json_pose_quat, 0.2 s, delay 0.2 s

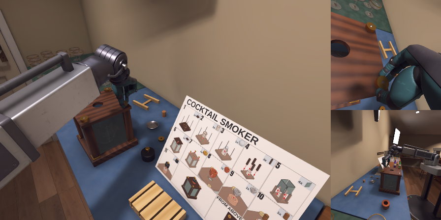R 750 214 1079, -1 0 -100, 79 61 -1, 21, tips 14 28 121, 24 65 122, 6 64 122, -8 31 75, -17 31 66. Base. Camera 366 -294 1457, 65 52 -56, 61 -79 -2
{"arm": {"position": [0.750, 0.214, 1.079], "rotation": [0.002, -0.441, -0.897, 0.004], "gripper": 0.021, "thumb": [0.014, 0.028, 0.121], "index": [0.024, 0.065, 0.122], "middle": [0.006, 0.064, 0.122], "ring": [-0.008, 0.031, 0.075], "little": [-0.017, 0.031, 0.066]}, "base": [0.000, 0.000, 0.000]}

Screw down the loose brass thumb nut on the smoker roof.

{"arm": {"position": [0.750, 0.214, 1.080], "rotation": [0.001, -0.754, -0.657, 0.001], "gripper": 0.005, "thumb": [0.018, 0.044, 0.116], "index": [0.022, 0.057, 0.120], "middle": [0.006, 0.056, 0.120], "ring": [-0.008, 0.029, 0.069], "little": [-0.016, 0.030, 0.060]}}
